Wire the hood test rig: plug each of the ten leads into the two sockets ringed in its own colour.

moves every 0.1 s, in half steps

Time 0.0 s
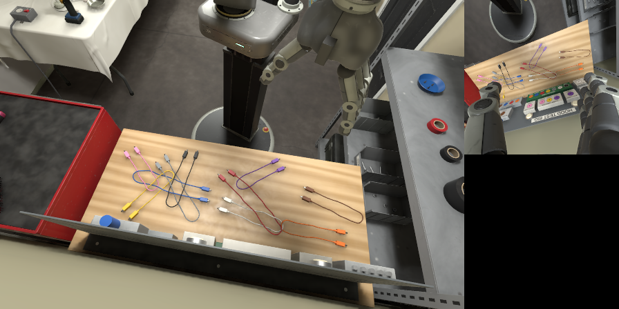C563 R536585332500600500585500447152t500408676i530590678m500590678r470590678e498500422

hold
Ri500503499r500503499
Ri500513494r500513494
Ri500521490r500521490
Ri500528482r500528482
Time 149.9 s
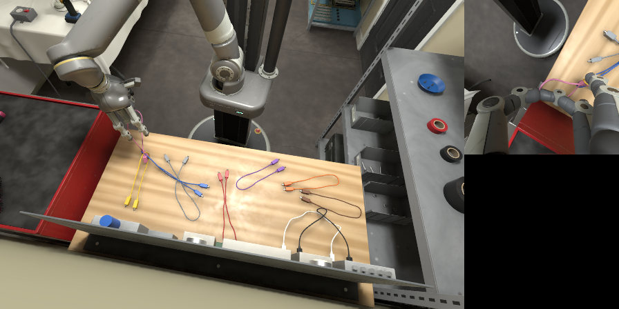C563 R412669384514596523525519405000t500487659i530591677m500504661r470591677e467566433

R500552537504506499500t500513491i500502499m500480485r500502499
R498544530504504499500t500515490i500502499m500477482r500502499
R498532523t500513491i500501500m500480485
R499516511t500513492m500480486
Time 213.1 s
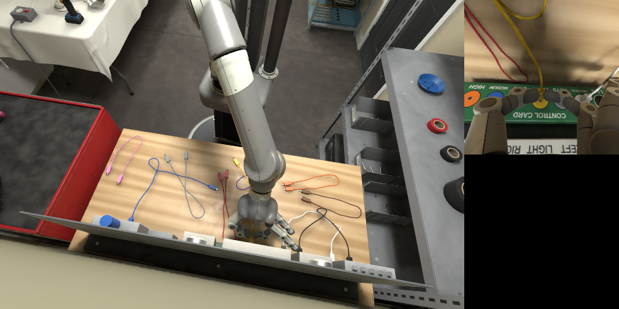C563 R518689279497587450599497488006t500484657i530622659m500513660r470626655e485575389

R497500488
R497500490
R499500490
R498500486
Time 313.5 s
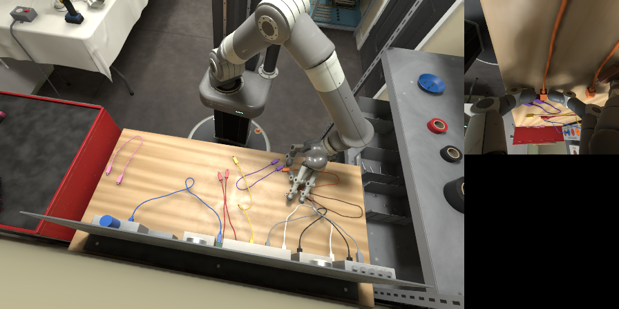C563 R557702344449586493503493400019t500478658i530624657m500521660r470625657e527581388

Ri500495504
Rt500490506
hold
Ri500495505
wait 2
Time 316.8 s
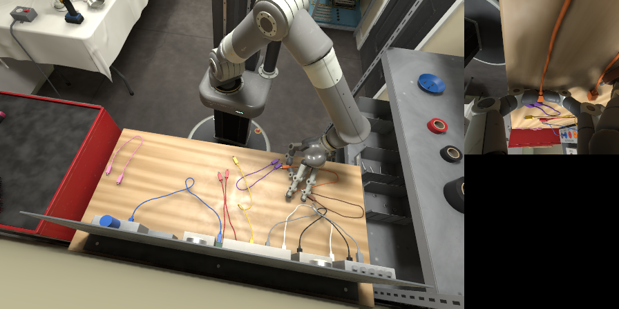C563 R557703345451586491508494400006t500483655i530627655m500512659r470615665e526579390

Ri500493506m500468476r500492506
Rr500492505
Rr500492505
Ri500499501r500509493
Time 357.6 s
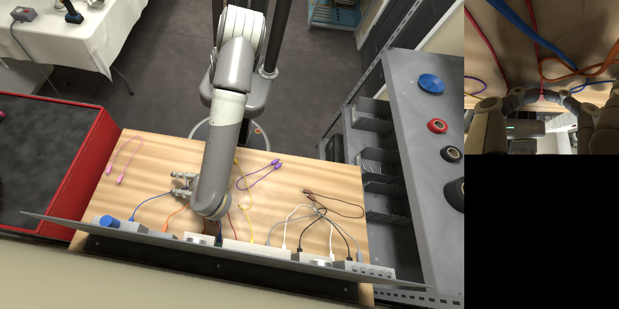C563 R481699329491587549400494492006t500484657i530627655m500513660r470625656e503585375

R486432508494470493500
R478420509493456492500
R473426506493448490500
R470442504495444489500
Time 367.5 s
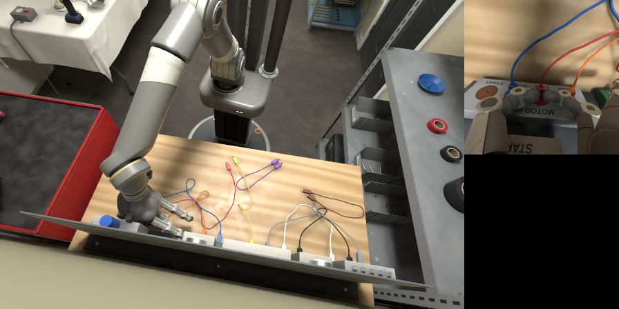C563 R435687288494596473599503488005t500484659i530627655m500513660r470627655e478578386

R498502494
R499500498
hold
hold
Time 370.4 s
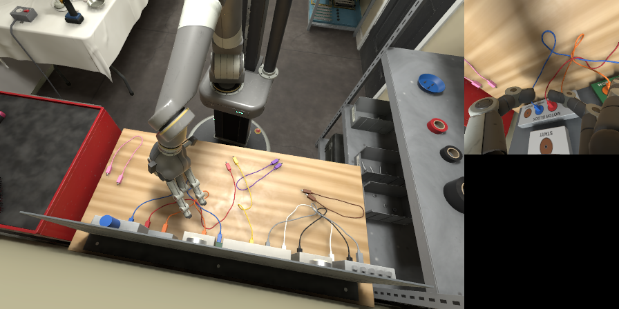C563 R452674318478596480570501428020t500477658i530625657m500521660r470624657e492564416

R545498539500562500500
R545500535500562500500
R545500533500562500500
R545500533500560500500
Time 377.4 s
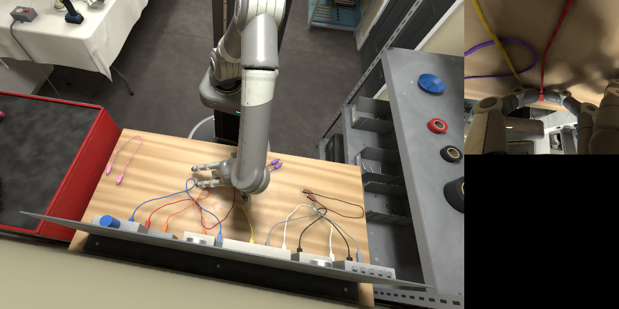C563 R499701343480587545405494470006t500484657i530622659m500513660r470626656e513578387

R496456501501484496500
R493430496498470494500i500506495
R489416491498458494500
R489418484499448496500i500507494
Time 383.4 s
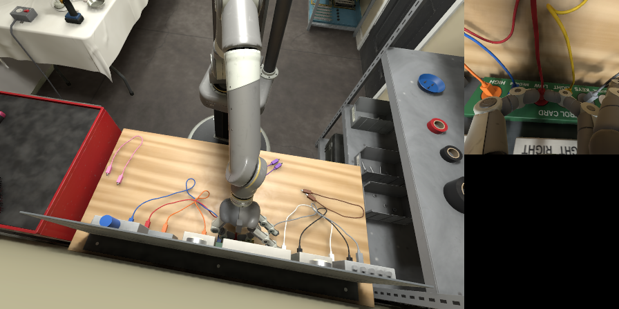C563 R505688278495589454600500491006t500484657i530625657m500514660r470626655e501573392

hold
Rt500516490m500473482
Rt500506497m500490495
Rt500499500m500500501
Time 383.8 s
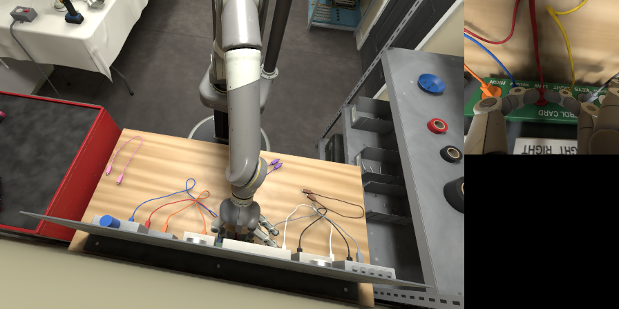C563 R505688278495589455600500490006t500484657i530625657m500514660r470626655e501573392

Rt500498500m500502500
Rt500496500m500503500
Rt500496499m500504499
Rt500494500m500506499
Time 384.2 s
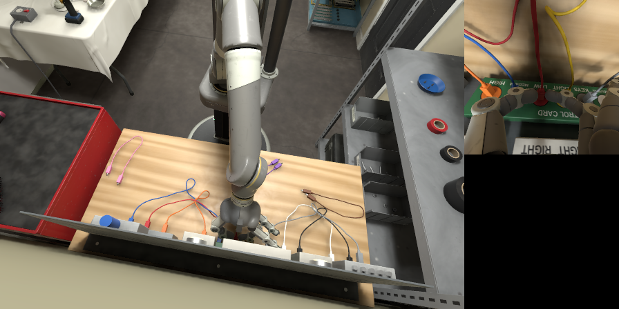C563 R505688278495589455600500490013t500481656i530625657m500517660r470626655e501573392

Rt500493501m500506500r500499501
Rm500505500
Rt500495502m500501500
Rt500496502
Rm500499500
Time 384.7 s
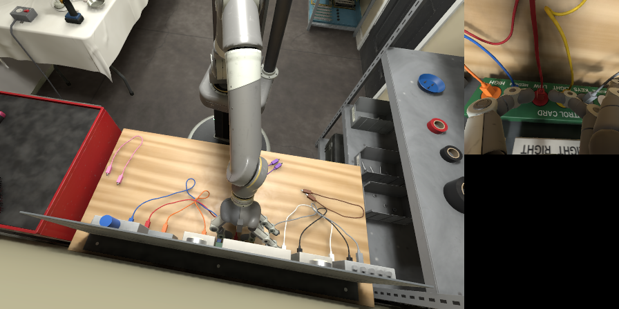C563 R505688278495589455600500490023t500475657i530625657m500521660r470625656e501573392

hold
hold
R500488521500502500500t500499501
R502472543499508498500
R506454565499524498500t500502500
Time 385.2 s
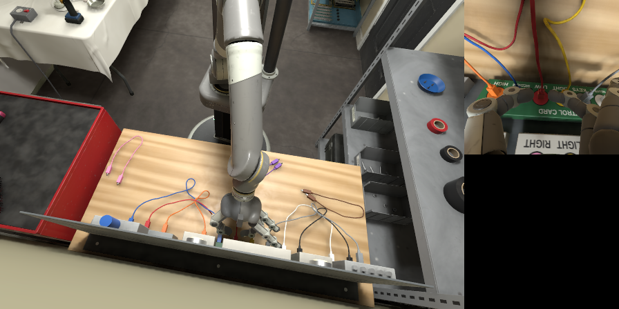C563 R505685282494589455599500488024t500474658i530625657m500521660r470625656e501571397

R506452577502540499500t500503500
R505460574502552499500
R500470565502560499500
R499480554502562499500
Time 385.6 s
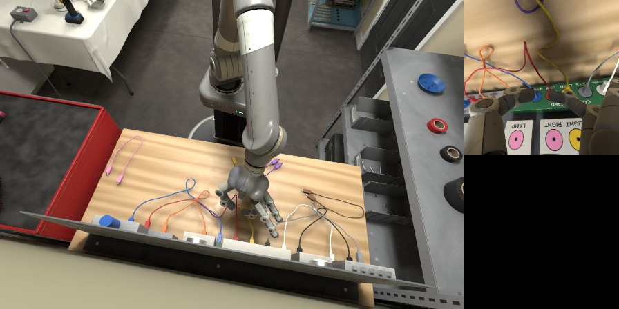C563 R506677298480589460588499453021t500477658i530625657m500521660r470625656e505566411

R499486548500562500500
R498492544500562500500
R496496545502562499500
R498502544502562499500
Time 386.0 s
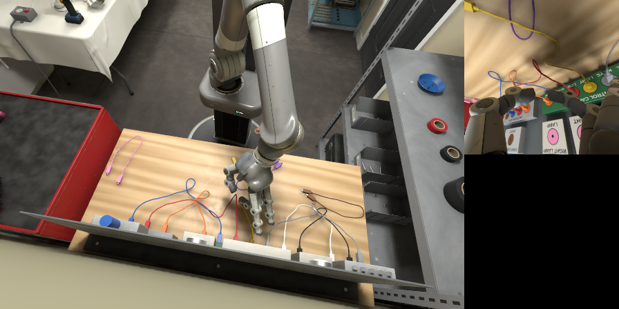C563 R505674309465590473557498418021t500477658i530625657m500521660r470625656e508566412

R500506544501562502500
R500508544501562502500
R500510544502562499500
R500512544502560499500
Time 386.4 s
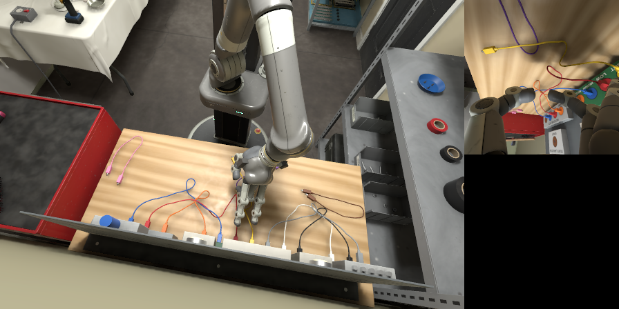C563 R505676319457590492513498401021t500477658i530625657m500521660r470625656e511567409

R500514544500560500500
R500516544500560500500
R500518542500560500500
R500520542500560500500
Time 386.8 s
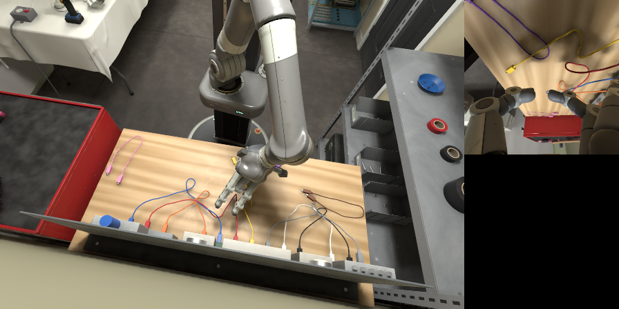C563 R505680330458590512467497406021t500477658i530625657m500521660r470625656e514569405

R502522543500560500500
R500522544502560499500e511508487
R500524542502560499500
R500530542500560500500
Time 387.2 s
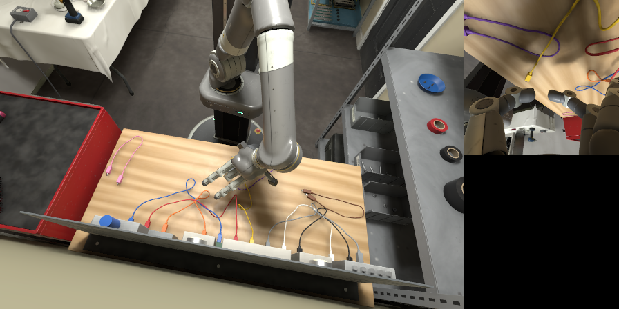C563 R506685340468590530428497431021t500477658i530625657m500521660r470625656e516571402

R498536542500558500500
R499540534500544500500
R500540523500530500500
R501526510500516500500
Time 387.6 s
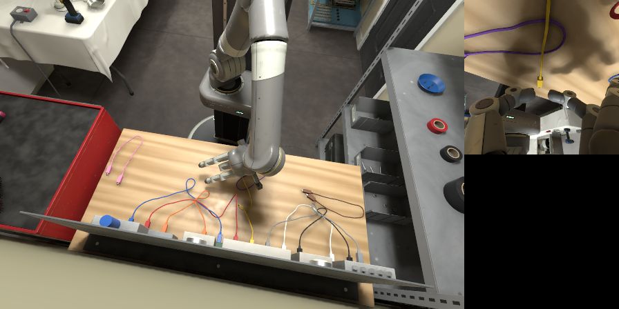C563 R506693347479590539408496460021t500477658i530625657m500521660r470625656e516572399

hold
hold
hold
hold
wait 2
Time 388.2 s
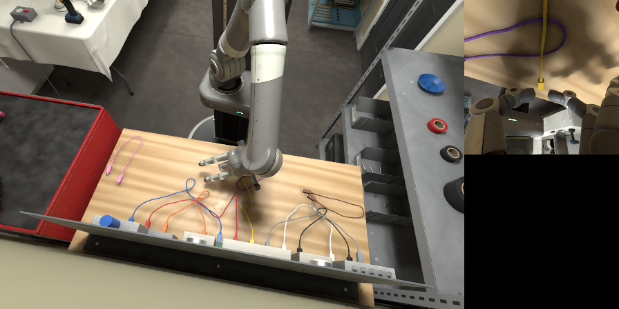C563 R506694347480590540407496462021t500477658i530625657m500521660r470625656e516572398

R499506502502500501500
R497516505505498503500
R497524505507498504500
R497528505510498505500
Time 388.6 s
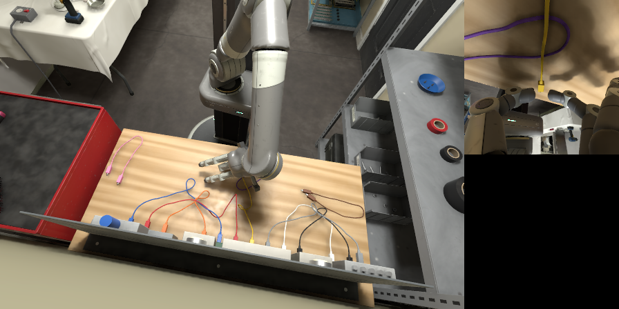C563 R505697348478588543408496461021t500477658i530625657m500521660r470625656e518574395

R497524505507498504500
R497520505
R499514504
R500510500500500500500i500499501
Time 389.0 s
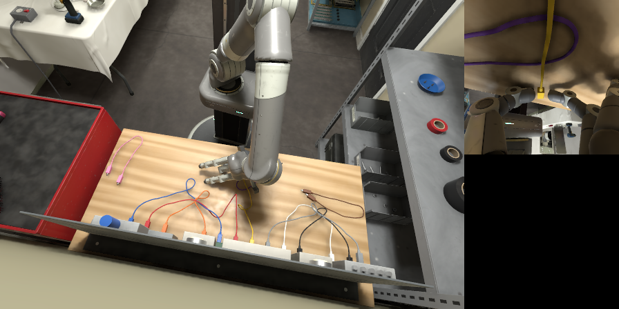C563 R505702349476586545408495460021t500477658i530625656m500521660r470625656e520577392

Ri500499501
Ri500499501
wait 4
Rt500500499
Ri500499500
Ri500499500
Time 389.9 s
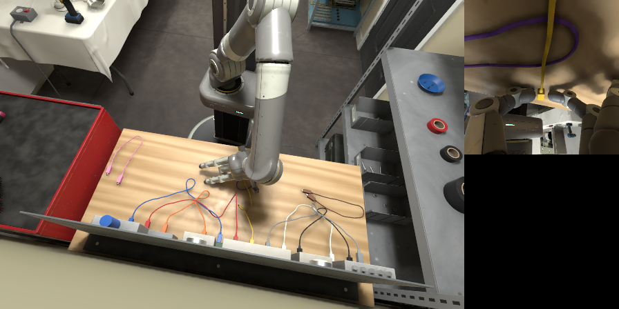C563 R505702349475586545408494461020t500477658i530626656m500521660r470625656e521577392

Ri500498501
Rt500504500m500496500
Rt500504501
Rt500504501m500496501
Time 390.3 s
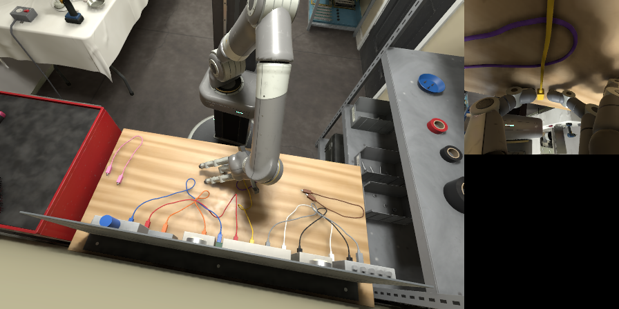C563 R505702349475586544408494461016t500479657i530624657m500519660r470625656e521577392

Rt500504500i500501499m500495500
Rm500495500
Rt500503500m500495500
Rt500502498i500499500m500494497r500498502
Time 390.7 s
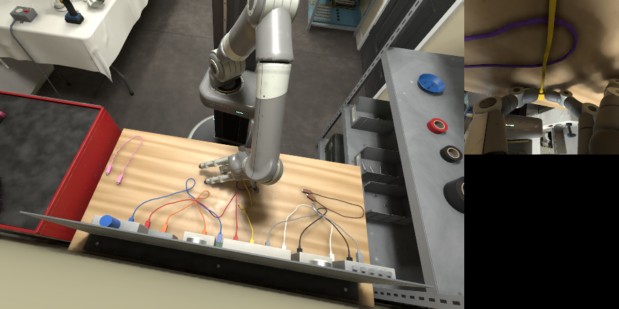C563 R505702349475586545408494461009t500482658i530624657m500515661r470625656e521577392

Rt500511493i500497503m500481488r500494505
Rt500518487i500493506m500471477r500493506
Rt500520486i500489509m500469476r500493506
Rt500521487i500490508m500468477r500492506
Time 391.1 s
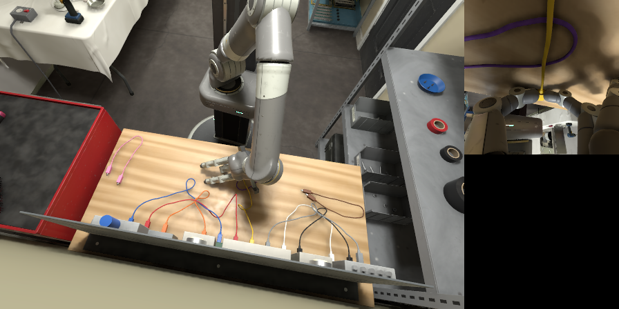C563 R505702349475586544408494461006t500484657i530624658m500513659r470618662e521577392

Ri500492507r500492506
Rr500492506
Rr500492505
Ri500490508r500492505
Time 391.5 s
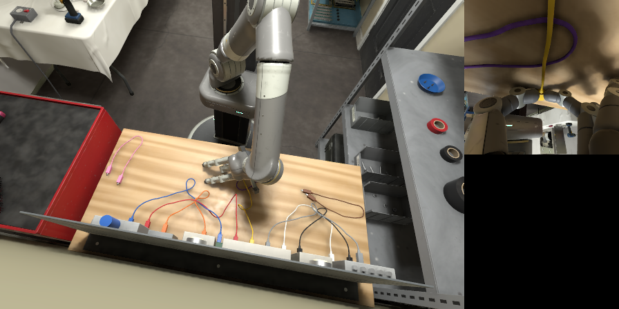C563 R505702349475586544408493460006t500484657i530623658m500513659r470608670e521577392

Ri500502499r500509493
Ri500503497r500518486
Ri500504497r500519486
Ri500497503
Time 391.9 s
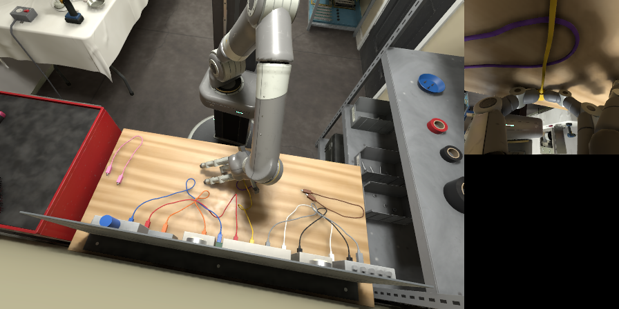C563 R505702349475586545408494460006t500484657i530627654m500513659r470623658e521577392

Ri500493507
Ri500491508
Ri500490509
hold
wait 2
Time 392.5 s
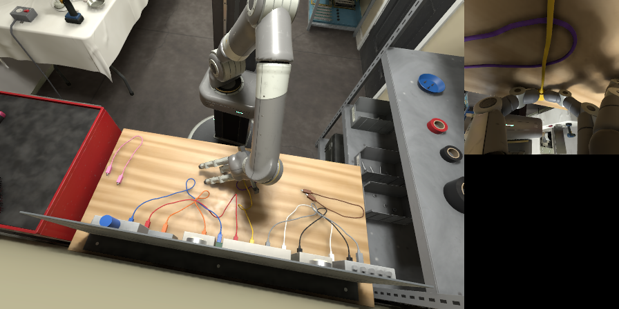C563 R505702349475586544408494460006t500484657i530624658m500513659r470626656e521577392

R502478499503498497500
R502452493503492497500
R503430476501476498500i500505496
R509418458501460498500
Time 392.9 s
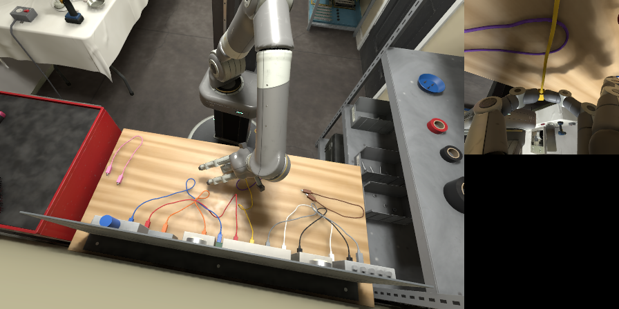C563 R505690345470586541414495449006t500484657i530619662m500513659r470626656e519574396

R512424447502450499500
R511436438500444500500
R512448434500440500500
R513456436500438500500
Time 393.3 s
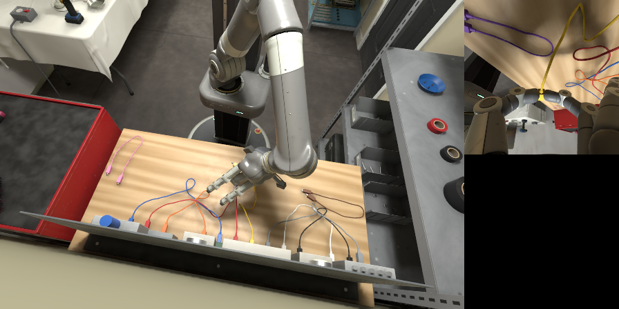C563 R508677331457586525444496417006t500484657i530623659m500513659r470626656e518572399

R512462440500440500500
R511466443500440500500
R512470447500440500500
R513474451500440500500
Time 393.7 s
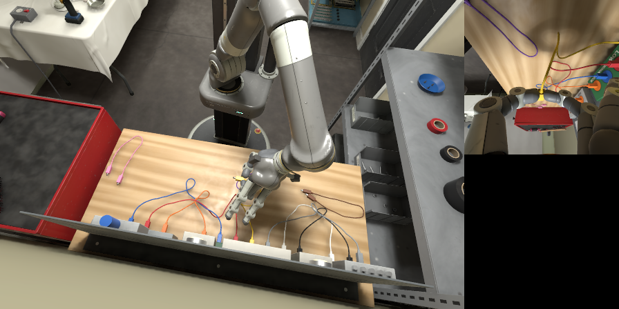C563 R510670318450587504487497401006t500484657i530623659m500513659r470626656e518571402

R511476453498440501500
R510478455498440501500
R509480458498440501500
R512482461499442498500
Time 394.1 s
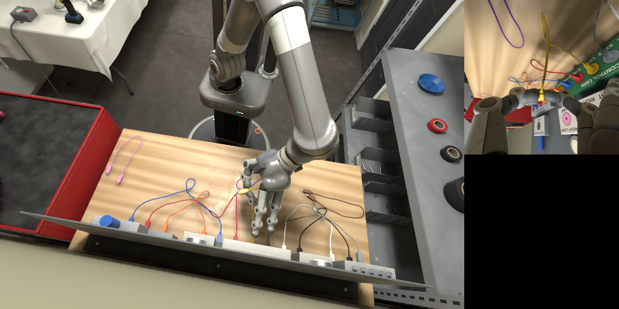C563 R513665308454586480533496406006t500484657i530623659m500513659r470626656e514568407

R510484464499442498500
R511486466498440501500
R511486466498440501500
R510488468500442500500
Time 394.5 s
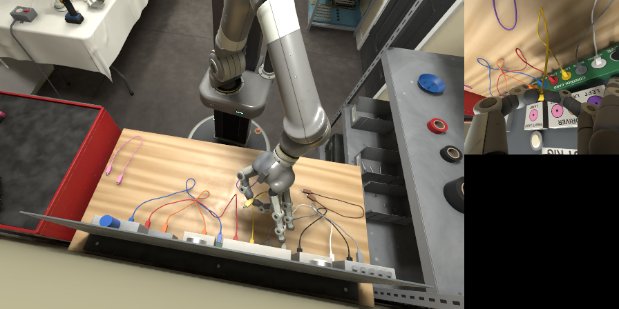C563 R516662299467586462572497430006t500484657i530623659m500513659r470626656e509566412

R509492466499442498500
R508492464498440499500
R507492458498442499500
R506496455499444498500
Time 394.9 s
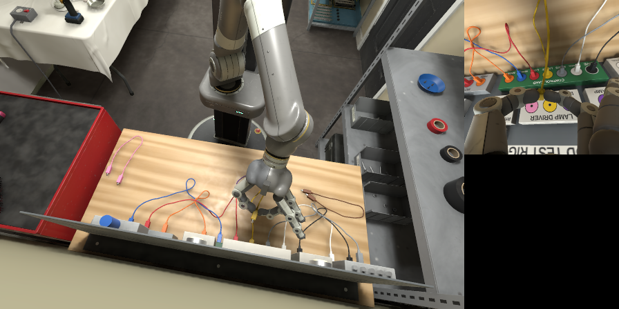C563 R518660290487586451595497469006t500484657i530623659m500513659r470626656e504565414

R503502453500456500500
R499504454500470500500
R500506471499482498500
R499502490
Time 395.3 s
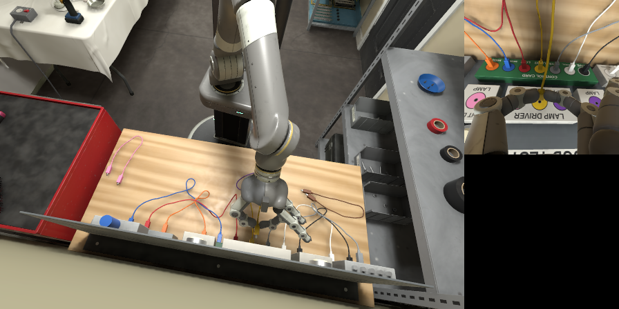C563 R518661282497586449599497489006t500484657i530623659m500513659r470626656e503566408

hold
hold
hold
hold
hold
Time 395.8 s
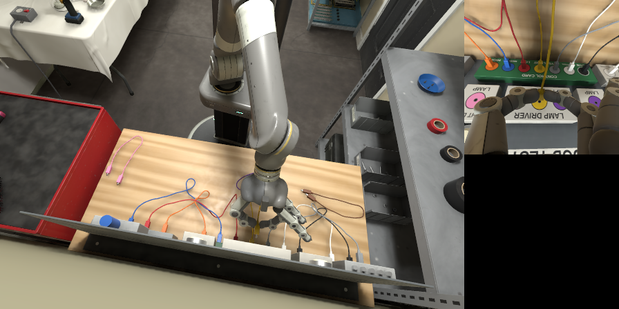C563 R519661283497586449599496489006t500484657i530623659m500513659r470626656e503566409

hold
hold
R498500492504500499500
R497500484506500500500
R496502480
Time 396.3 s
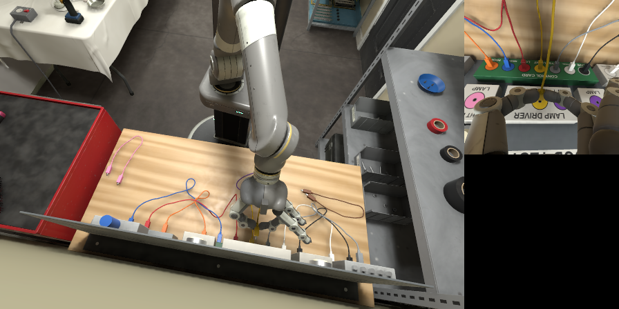C563 R518661281497587451599496489006t500484657i530623659m500513659r470626656e503567406

R497500484502500499500
R499498488e509504489
R497500488
R499500490
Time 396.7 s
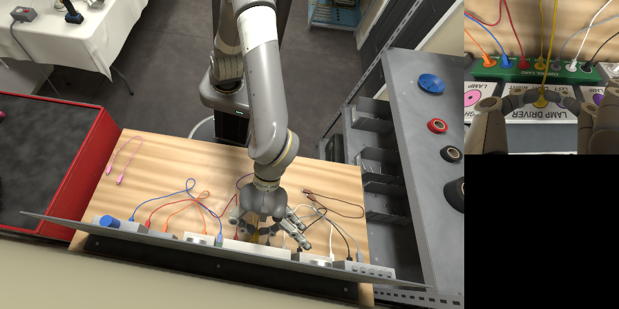C563 R518661278498588452599496489006t500484657i530623659m500513659r470626656e504568403

R497500488
R496502487
R498502486
R497502484
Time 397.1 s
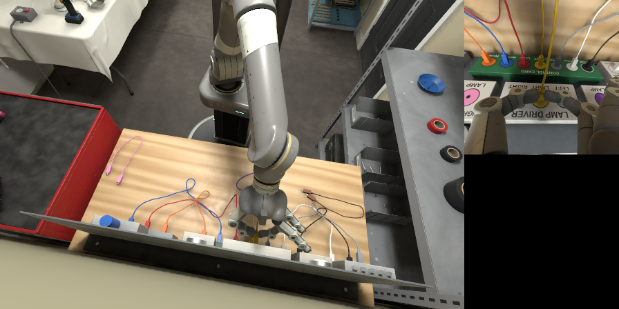C563 R518661277498588452599496488006t500484657i530623659m500513659r470626656e505569402

R496502480
R495504476
R496504478
hold
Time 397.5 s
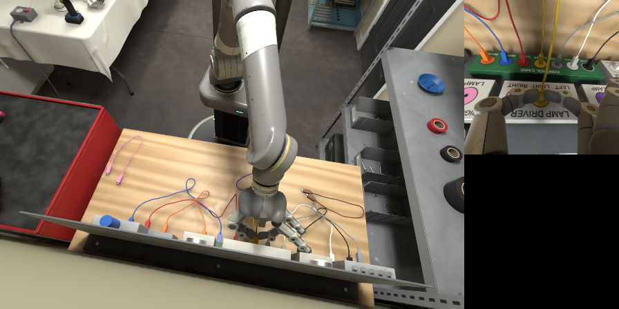C563 R517661275498588452599496490006t500484657i530623659m500514659r470626655e505569400

hold
R498502486
R500500494
R500500500r500499501
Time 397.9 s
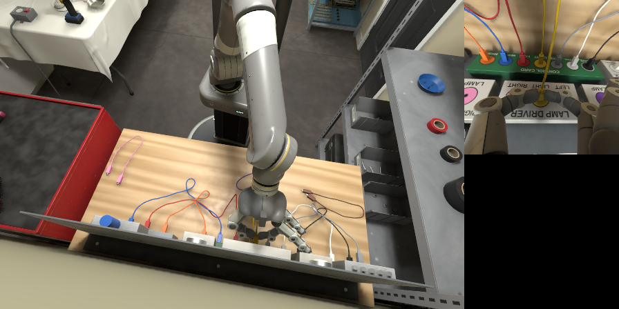C563 R517661276498587451599496490006t500484657i530623659m500513659r470626655e504569401

R502498506
hold
hold
hold
Rt500516490i500501499m500474483r500500499
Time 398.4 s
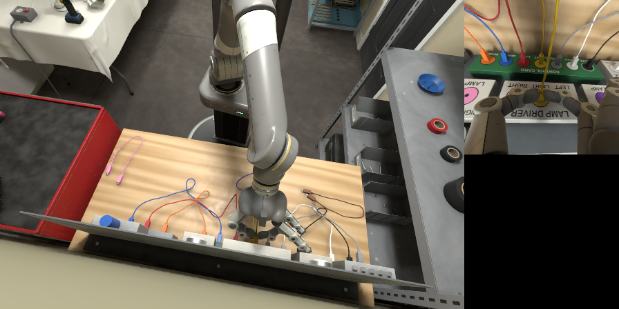C563 R517661276498588452599497489006t500484657i530623659m500513659r470626655e504569402

Rt500506497m500490495r500500499
Rt500499500i500501500m500500501r500501500
Rt500498500m500502500r500499502
R499500502500500500500t500497499i500501499m500503499r500499501
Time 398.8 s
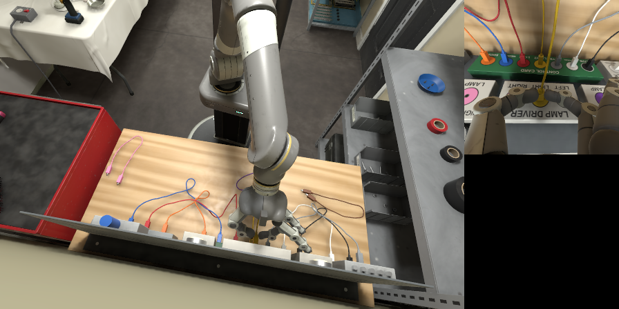C563 R518661276498588452599496489009t500482658i530622660m500515661r470627655e505569402

Rt500496499m500503499r500499501
Rt500494500i500502498m500505500
R500498500t500496501r500500501
Rt500498501m500503500
